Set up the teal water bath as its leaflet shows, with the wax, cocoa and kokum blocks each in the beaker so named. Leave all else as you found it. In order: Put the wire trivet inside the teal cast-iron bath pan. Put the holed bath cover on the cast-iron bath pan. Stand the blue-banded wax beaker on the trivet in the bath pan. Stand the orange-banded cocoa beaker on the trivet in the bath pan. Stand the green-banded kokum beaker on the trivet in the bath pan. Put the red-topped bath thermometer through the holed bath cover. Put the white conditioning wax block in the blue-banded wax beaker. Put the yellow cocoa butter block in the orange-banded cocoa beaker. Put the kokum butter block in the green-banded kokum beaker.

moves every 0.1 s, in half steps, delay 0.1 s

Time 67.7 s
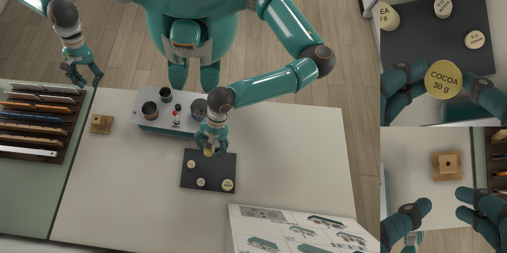C568 R407664358491595470401495515024t500479646i512520647m488520647e357616425 L507693307489595471406500534031t500526645i512478647m488477647e581637353

L410444517500526500500m500507498
L412454529500526500500
L414466545500526500500
L419480562500526500500
L426492576500526500500
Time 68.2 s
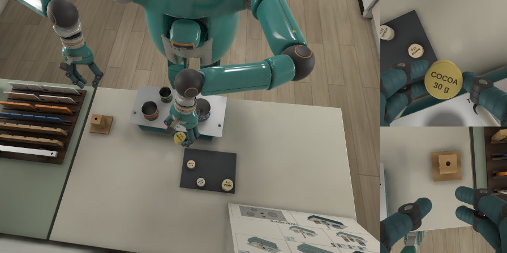C568 R407664358491595470401495515024t500479646i512520647m488520647e357616425 L480679316482595475419500558030t500525645i512478646m488477647e561631348

L431500581500526502500
L433504580500524502500
L435508580500520500500t500491497
L438512576500512500500i500506498m500507498
L451514559500506500500i500507498
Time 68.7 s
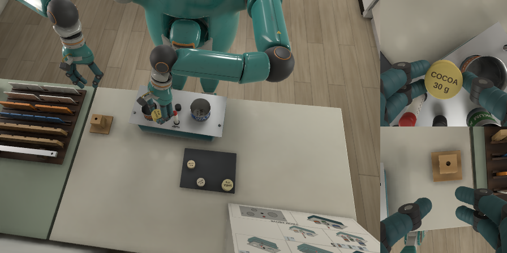C568 R407664358491595470401495515024t500479646i512520647m488520647e357616425 L463679335477595479432500573030t500525645i512478646m488477647e550631347

L468516538m500508498
L487512516t500491498
hold
hold
L500500500
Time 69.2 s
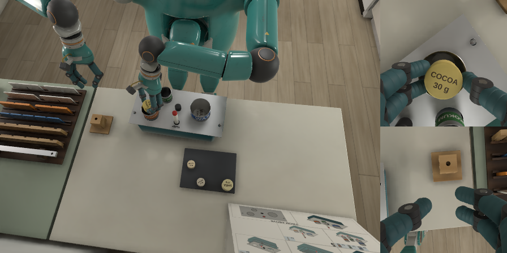C568 R407664358491595470401495515024t500479646i512520647m488520647e357616425 L455682344477595479434500575030t500525645i512478646m488477647e542632348

Lt500493498i500505499m500506499
L500498498t500498500i500502500m500502500
Lt500501500i500499500m500499500
L500496498t500502500i500498500m500498500
L500494498t500503500i500497500m500497500
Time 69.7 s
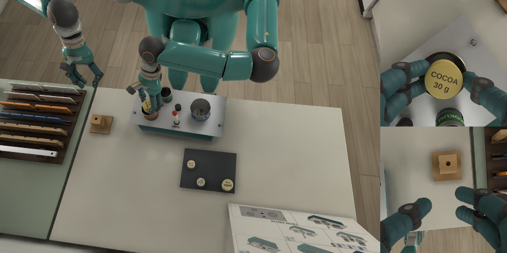C568 R407664358491595470401495515024t500479646i512520647m488520647e357616425 L455682344477595480434500575033t500527646i512477647m488476647e542632348

L503488493t500504500i500496500m500496500
L509482482500498500500t500507500i500491500m500491500
L523484457500494500500
L536490435502490500500i500494500
L543498418502484498500
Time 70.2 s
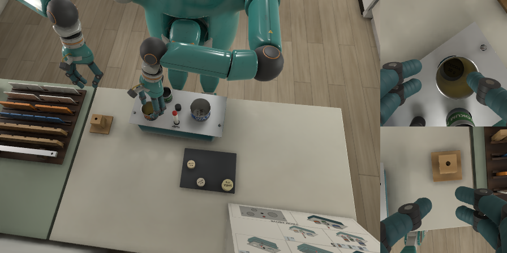C568 R407664358491595470401495515024t500479646i512520647m488520647e357616425 L460678335478595479431500572049t500534646i512468647m488467647e546631348

L546502411502480498500
L547504407502478498500
L549508408502478500500
L554518414502478500500
L557528419502476498500
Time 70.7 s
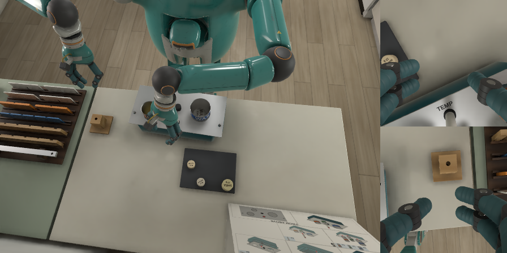C568 R407664358491595470401495515024t500479646i512520647m488520647e357616425 L472680313483596477419499559051t500534646i512467647m488466647e552631347

L562538424502476498500
L564544432502478498500
L564550436502478500500
L564550436502478500500
L564554436502480500500
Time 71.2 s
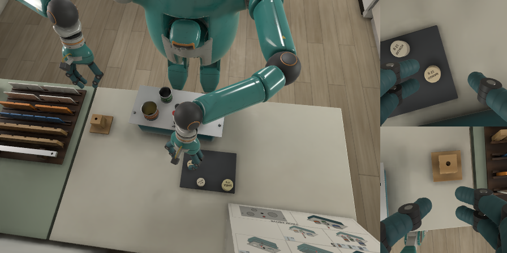C568 R407664358491595470401495515024t500479646i512520647m488520647e357616425 L491693293490597477408499538051t500535646i512467647m488466647e559638348

L557554442500484500500
L543548456
L529538471
L514522485
hold
